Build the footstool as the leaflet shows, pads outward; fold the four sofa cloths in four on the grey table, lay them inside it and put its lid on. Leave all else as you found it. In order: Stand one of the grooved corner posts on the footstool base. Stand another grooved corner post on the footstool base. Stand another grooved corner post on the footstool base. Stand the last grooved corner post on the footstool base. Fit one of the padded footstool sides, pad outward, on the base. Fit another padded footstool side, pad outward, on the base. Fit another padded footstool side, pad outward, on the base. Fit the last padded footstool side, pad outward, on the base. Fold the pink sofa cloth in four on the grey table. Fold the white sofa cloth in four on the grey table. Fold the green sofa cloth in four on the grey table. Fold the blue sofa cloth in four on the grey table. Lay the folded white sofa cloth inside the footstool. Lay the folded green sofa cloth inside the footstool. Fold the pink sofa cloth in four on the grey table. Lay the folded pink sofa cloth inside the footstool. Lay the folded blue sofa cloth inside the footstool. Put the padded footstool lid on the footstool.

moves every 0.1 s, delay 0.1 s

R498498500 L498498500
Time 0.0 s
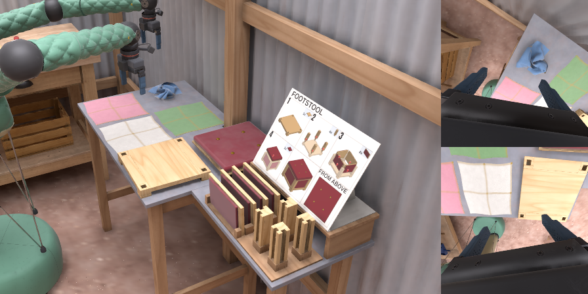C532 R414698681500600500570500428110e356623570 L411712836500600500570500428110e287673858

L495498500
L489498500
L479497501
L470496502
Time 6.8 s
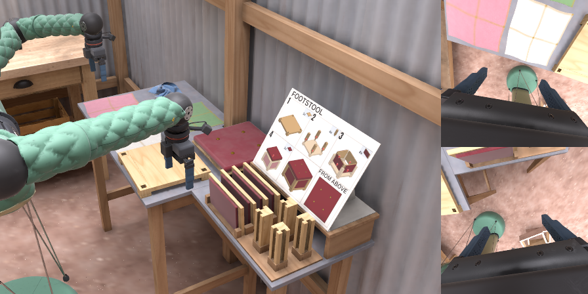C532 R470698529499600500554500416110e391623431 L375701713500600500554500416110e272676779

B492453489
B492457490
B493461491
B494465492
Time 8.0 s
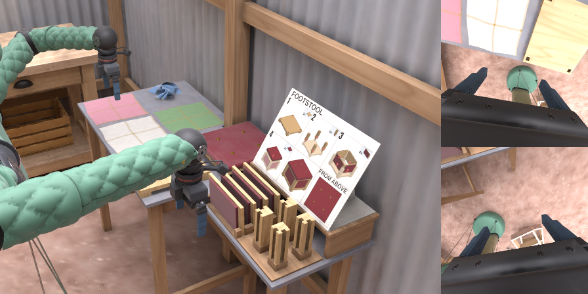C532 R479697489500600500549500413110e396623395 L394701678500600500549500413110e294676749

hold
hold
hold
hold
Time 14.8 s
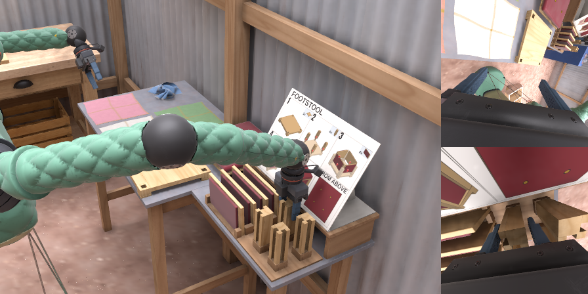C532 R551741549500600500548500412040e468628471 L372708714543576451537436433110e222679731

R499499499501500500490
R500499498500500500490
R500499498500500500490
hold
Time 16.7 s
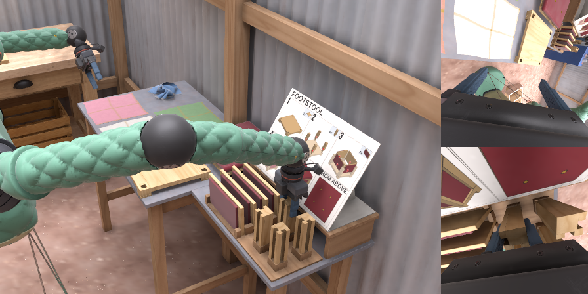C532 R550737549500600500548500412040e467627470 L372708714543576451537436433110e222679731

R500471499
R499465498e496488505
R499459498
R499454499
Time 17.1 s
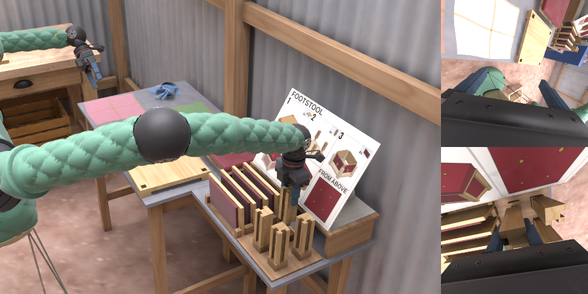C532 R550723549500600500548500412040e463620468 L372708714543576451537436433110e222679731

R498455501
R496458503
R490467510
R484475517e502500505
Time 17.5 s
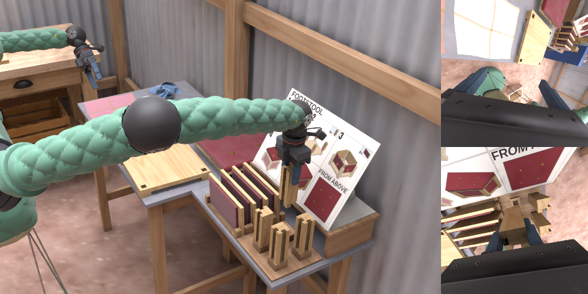C532 R548706551500600500548500412040e459614467 L372708714543576451537436433110e222679731

R478486525e504503507
R473494530500501500500e504498514
R469497535e506500516
R468498535e509506514
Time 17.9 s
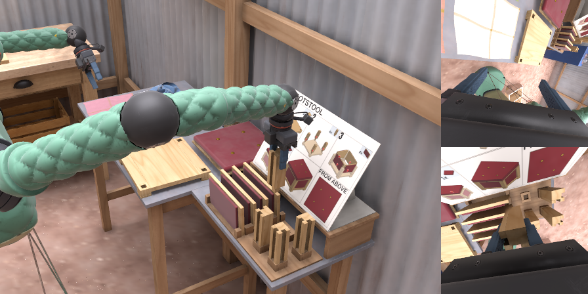C532 R537702565501600500548499412040e459613469 L372708714543576451537436433110e222679731

R469500534e507503517
R469499534501501500500e506498522
R468498535e510506519
R468498535500501501500e510507520
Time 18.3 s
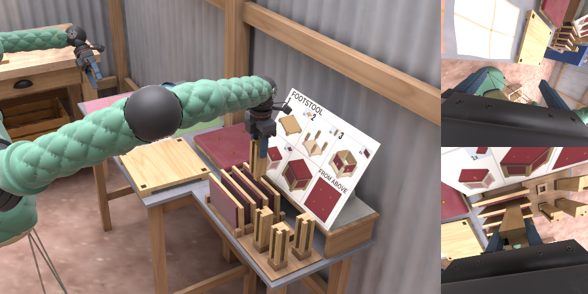C532 R524702580501600500547499412040e461613474 L372708714543576451537436433110e222679731

R469500535
R469499536e508502526
R469498535e511508523
R469499534501501500500e509505526
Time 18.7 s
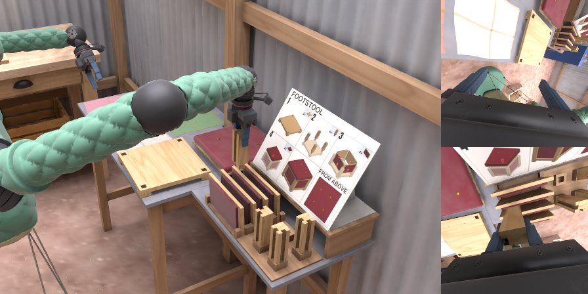C532 R511702596500600499546499411040e464614482 L372708714543576451537436433110e222679731

R469498534
R469499534e507504530
R469501535e512512530
R472505534e516521529
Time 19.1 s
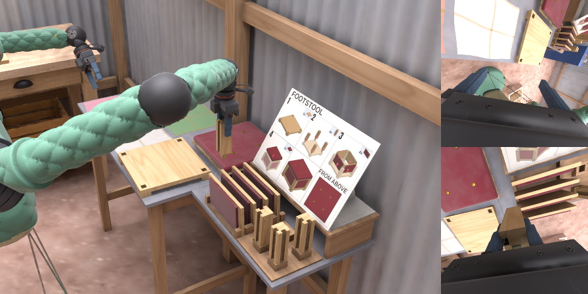C532 R498703611500600500545500411040e466614492 L372708714543576451537436433110e222679731

R475509535e522535528
R477513533500501500500e527552526
R481514530e528561524
R487510519501500500500e520547517
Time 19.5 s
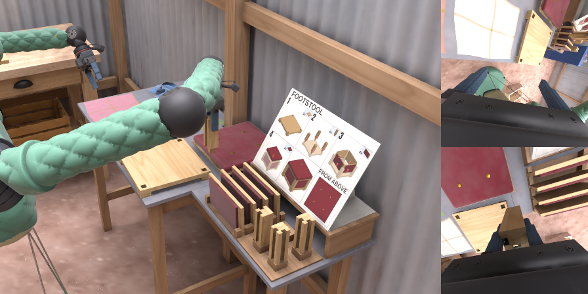C532 R488708626500600499545499410040e476633501 L372708714543576451537436433110e223680731

R494504507 L499498498
hold
hold
hold
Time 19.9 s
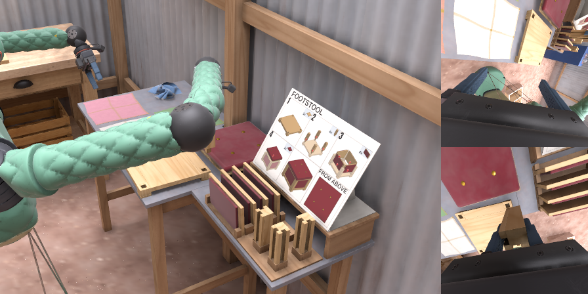C532 R486709628500600500545500411040e478637502 L372708714543576451537436433110e222679731

hold
hold
hold
R501499498
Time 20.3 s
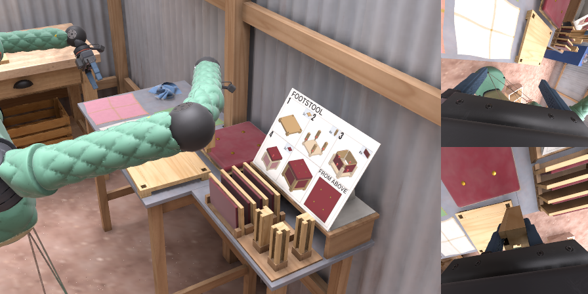C532 R487709628500600500545500411040e478638502 L372708714543576451537436433110e222679731

hold
hold
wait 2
R499497498
R500496496
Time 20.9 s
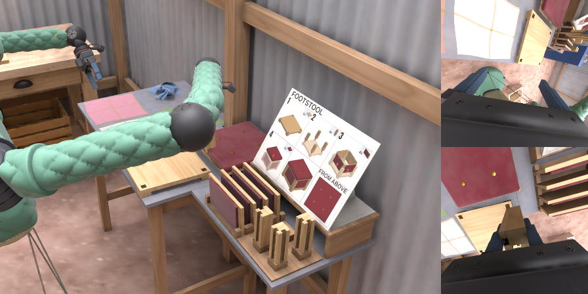C532 R487709628500600500545500411040e478637502 L372708714543576451537436433110e222679731

R501494494
R501492493
R501490491
R502489489e497493499
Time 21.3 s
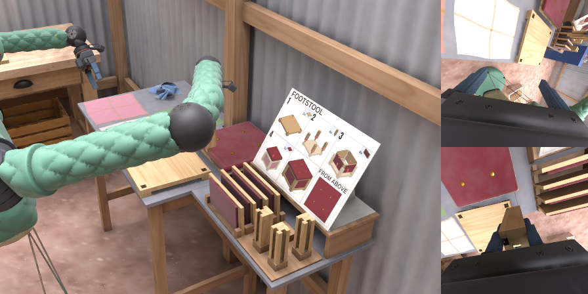C532 R487707626500600500545500411040e477636500 L372708714543576451537436433110e222679731

R502487488e496491497
R502486487500500499500e496491496
R502484485e496491494
R502483482499500499500e496491493
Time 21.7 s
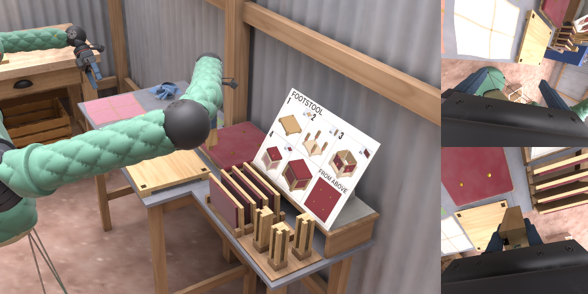C532 R489702621501600500545500411040e475631495 L372708714543576451537436433110e222679731

R502481480e495490491
R502481480e493487490
R502479479500501499500e492486489
R502478477e491486487
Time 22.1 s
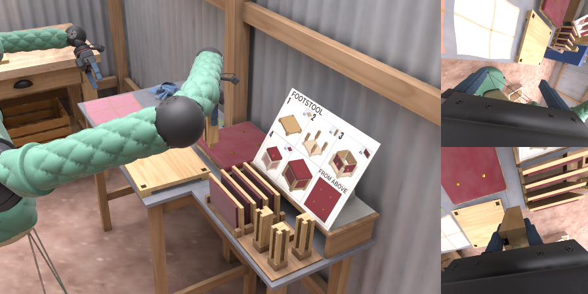C532 R490694613502600499544498410040e471625488 L372708714543576451537436433110e222679731

R501478475499501499500e490486486
R501477474499501499500e490486485
R500476473e489486484
R500475472499501499500e487484483
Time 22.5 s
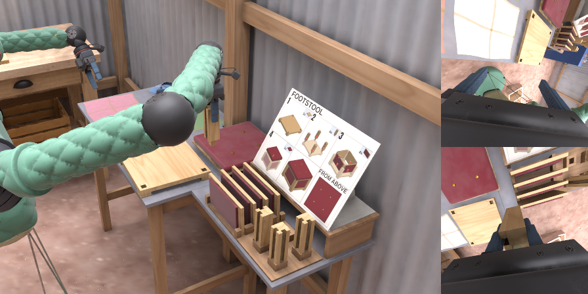C532 R490685602504600499543497410040e465619478 L372708714543576451537436433110e222679731

R499477471499501499500e487486483
R498475470499501498500e486486481
R497476468e484486480
R496476467499501499500e483486479
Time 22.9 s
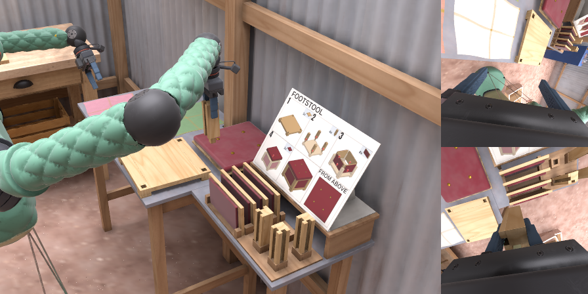C532 R490675590506600498542495409040e458612468 L372708714543576451537436433110e222679731

R495476467499502499500e483487479
R494477467e482488479
R493478467499501499500e482489479
R493478467499502498500e481490478
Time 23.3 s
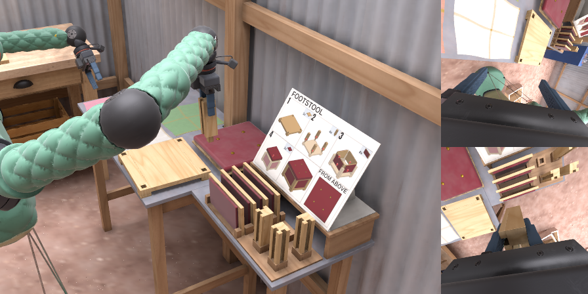C532 R487666576507600497540494409040e449607456 L372708714543576451537436433110e223680731

R492479467e481490479
R490480465499501499500e479491478
R490481466499501499500e480493479
R489483467499502499500e480494479
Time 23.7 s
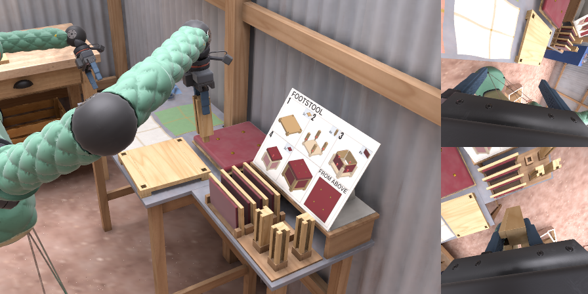C532 R483658563510599496538492408040e440604444 L372708714543576451537436433110e223679731

R488483467499502499500e480495479
R487484467499501498500e479496479
R487486468499501498500e479498479
R486487468e479499480
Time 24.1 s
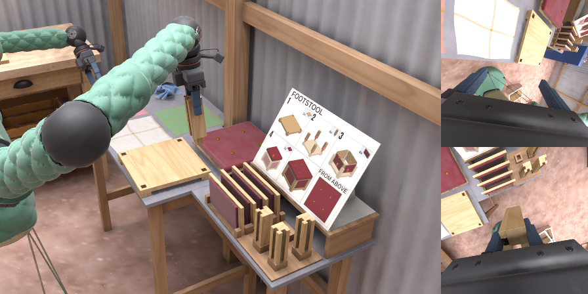C532 R478652549512599495536491407040e430603433 L372708714543576451537436433110e223679731

R485489469499501499500e480499481
R485490470499501499500e481500481
R485491472499501499500e482502482
R485492472499500499500e481503482
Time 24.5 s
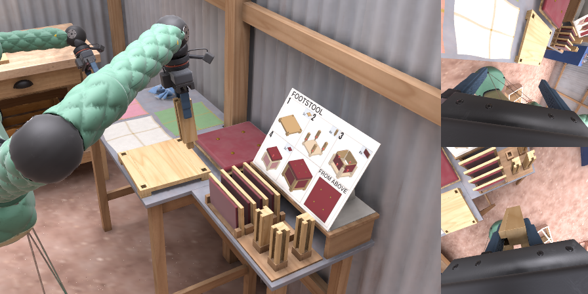C532 R472648537513599493534489407040e420605422 L372708714543576451537436433110e223679732

R484493473499500499500e481504482
R483494473499500498500e481504483
R484496475e483505484
R484497476499500499500e484506484
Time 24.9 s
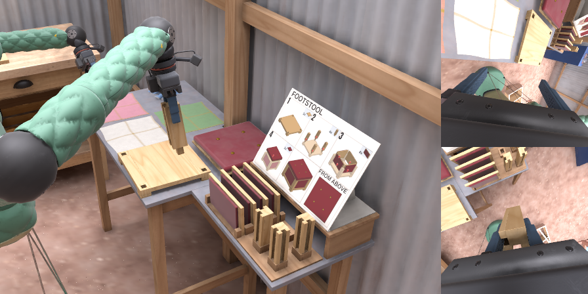C532 R465646526516598492534487407040e411608413 L372708714543576451537436433110e223679732

R484498477499499499500e485507486
R484498478499499499500e485508486
R485499480499499499500e487508487
R485500481e487508488
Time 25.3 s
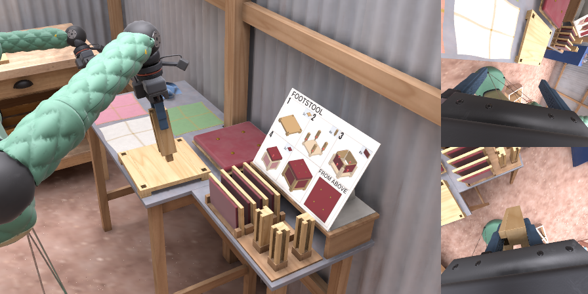C532 R459646517518598492536486408040e404613406 L372708714543576451537436433110e223679732

R485501482499499499500e488508488
R485501484499499499500e490509489
R486501485499499499500e490508490
R486502486499498499500e490508491
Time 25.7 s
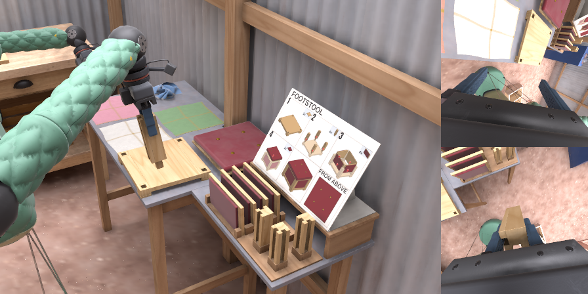C532 R453647511519598491537484408040e399618400 L372708714543576451537436433110e223680732

R487502487e491508491
R487503488500498499500e492509492
R488503489500498499500e493509492
R489502490499498499500e494507494
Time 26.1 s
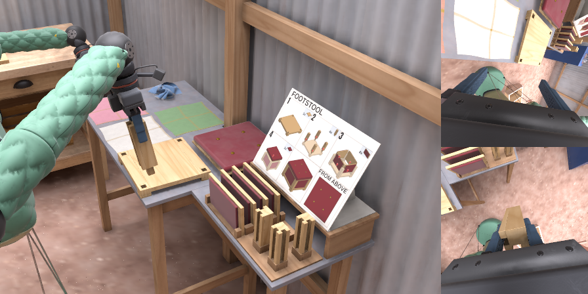C532 R447648506521597491539483410040e395623395 L372708714543576451537436433110e223679732

R490502491e496507494
R490503492499499499500e496507495
R491503493500498499500e496507495
R491502493500498499500e496506495
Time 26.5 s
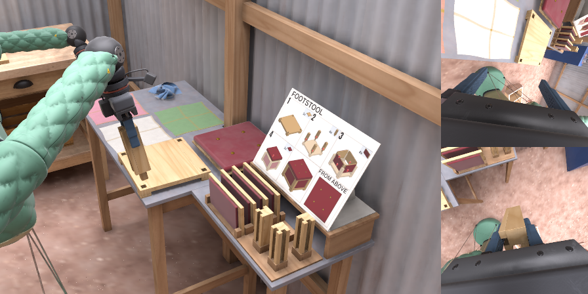C532 R444650503523597490541482411040e393628392 L372708714543576451537436433110e223680732

R492502493e497505496
R493502494500499500500e498505497
R493502495500498500500e498504498
R494501496
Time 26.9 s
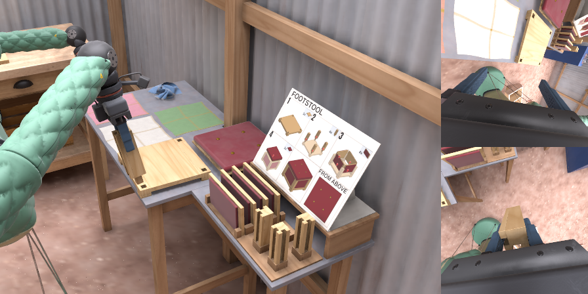C532 R441651501523597491543482412040e391631390 L372708714543576451537436433110e223679732

R495501496499499499500
R496501497
R496500497
R497500497500499500500
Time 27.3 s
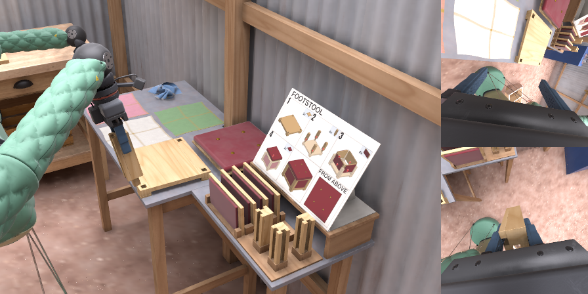C532 R439652500524597490544480412040e391632389 L372708714543576451537436433110e223679732

hold
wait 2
R499499499
hold
hold
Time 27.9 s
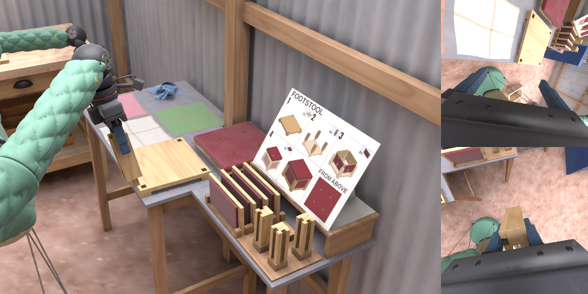C532 R439652500524597490544480413040e391633389 L372708714543576451537436433110e223679732

R497499498
hold
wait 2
R500499499
R500500499
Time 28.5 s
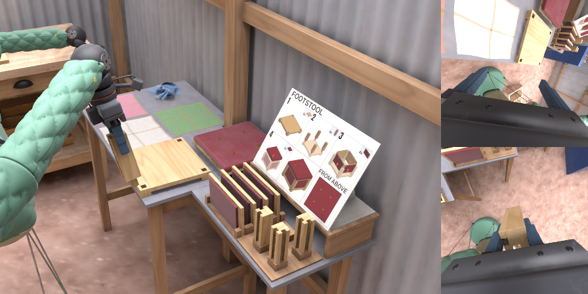C532 R438652500524597490544480413040e391633389 L372708714543576451537436433110e223679732

R501501497501501500500
R504503495e500503499
R506506494500501501500e500502499
R508509493500502501500e503505499
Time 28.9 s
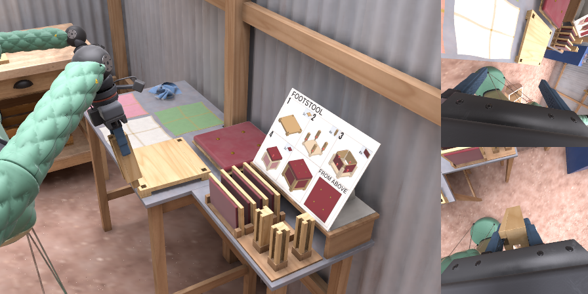C532 R440653499524597491544481412040e391635388 L372708714543576451537436433110e223680732

R512513492501503501500e506511498
R514515492501503502500e510515498
R514517492501503502500e515520499
R513516494501503502500e518522499
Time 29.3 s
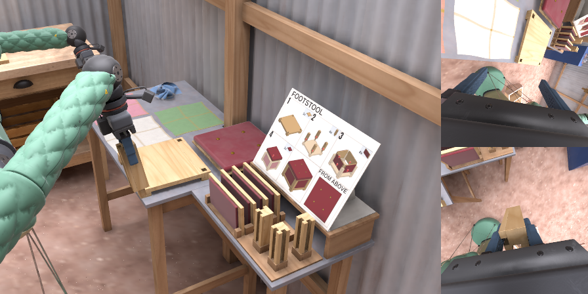C532 R445659497520597491541483410040e395642387 L372708714543576451537436433110e223680732

R511514496e520523501
R510513497500501501500e522525502
R509513499500501501500e524528502
R508512499501502501500e525531504
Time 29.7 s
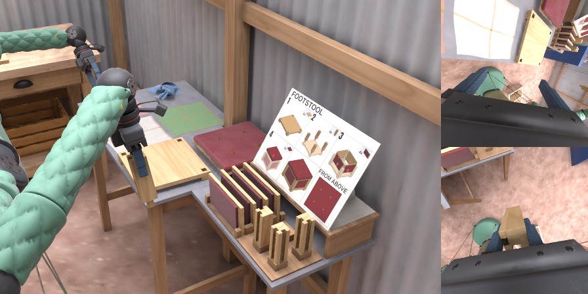C532 R450666496518598492539485409040e403653387 L372708714543576451537436433110e223680732

R508512500501501501500e526533505
R508511500500501501500e526532506
R507512501500501502500e525529508
R507512501e520526506
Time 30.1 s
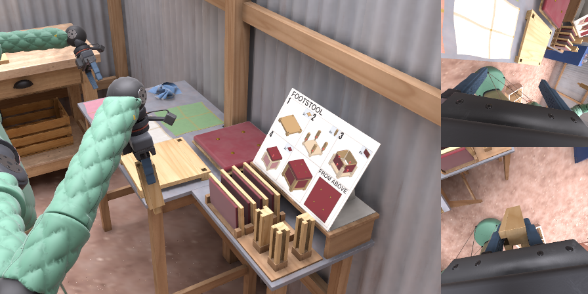C532 R454671496516598492537487408040e412665389 L372708714543576451537436433110e223680732

R507512502501500501500e518524507
R508513504501500501500e517521507
R509515506501501501500e518519508
R510517507501501502500e517516508
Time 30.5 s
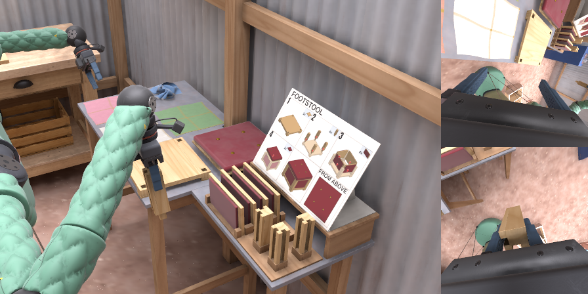C532 R458677498514599493537488408040e417673391 L372708714543576451537436433110e223680732

R511518509501500502500e517515509
R510518511501499502500
R510519513501499502500
R510519515501500502500e518513511
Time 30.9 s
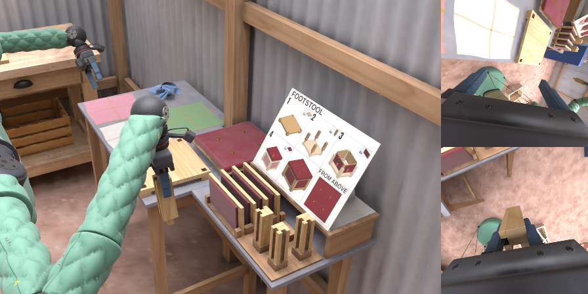C532 R463686503511599494537491408040e423678394 L372708714543576451537436433110e223680732

R510519516501500502500
R509519517501499502500
R509519519502498502500
R508518519502498502500
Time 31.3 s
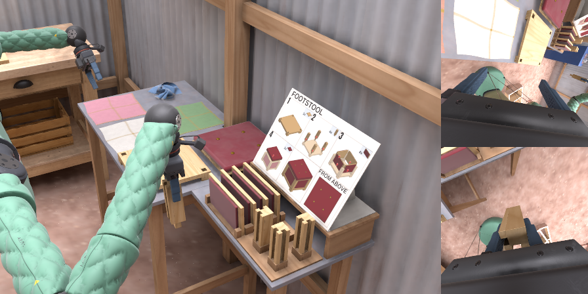C532 R468695510507600496539493408040e431684400 L372708714543576451537436433110e223679732

R507516518
R506515518501499501500e517502513
R505514518501498502500
R504513519501498502500
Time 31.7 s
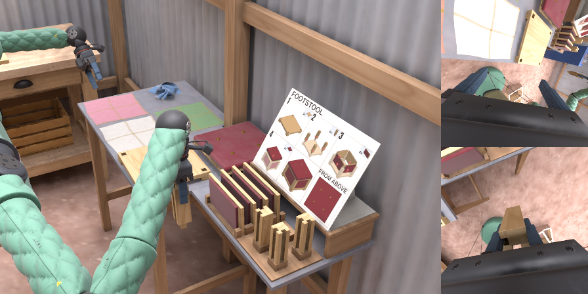C532 R471702518505600497540496409040e437687405 L372708714543576451537436433110e223679732

R504513518501498502500
R504511514e511493508
R503509512501499501500e504470503 Le504505502
R502506511501499501500e504472503
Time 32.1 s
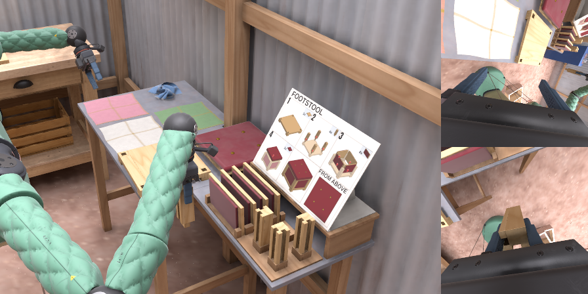C532 R473708525502600498543497410040e441687408 L372708714543576451537436433110e223680732

R502507513502498502500e506479506 L499498499500500500500
R503509512e507486508
R503506509
R501503504
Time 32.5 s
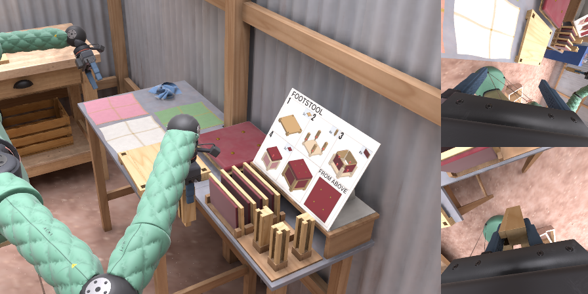C532 R474710530500600500545500410040e443681410 L372708714543576451537436433110e223680732

R499501501 L499498499
hold
hold
hold
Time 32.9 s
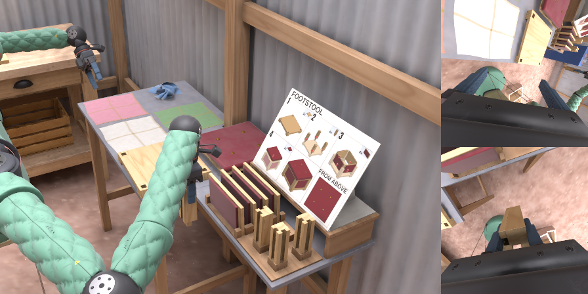C532 R474711530500600500545500410040e443681410 L372708714543576451537436433110e223680732

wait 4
R500498499
hold
hold
hold
R498498506
